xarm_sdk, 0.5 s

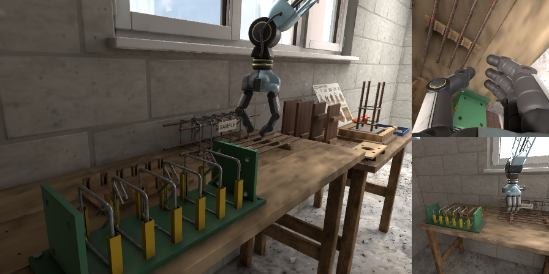R 519 -450 126, 1 1 -100, -95 -32 -1, 20, tips 0 -23 176, 30 21 179, 0 21 178, -30 20 178. Camera 132 344 318, 58 -78 -25, -80 -60 2
arm.set_servo_cartesian([519.0, -449.7, 126.2, -179.2, 0.3, -71.0])
arm.set_gripper_position(112)
arm.move_thumb(0.0, -22.8, 176.0)
arm.move_index(30.3, 20.6, 178.7)
arm.move_middle(0.0, 20.6, 178.5)
arm.move_ring(-30.3, 20.4, 178.2)

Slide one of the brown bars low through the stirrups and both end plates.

arm.set_servo_cartesian([535.4, -559.7, 72.6, -170.8, -0.2, -95.8])
arm.move_thumb(0.0, -22.4, 176.0)
arm.move_index(30.3, 20.2, 178.6)
arm.move_middle(0.0, 20.3, 178.5)
arm.move_ring(-30.3, 20.2, 178.2)
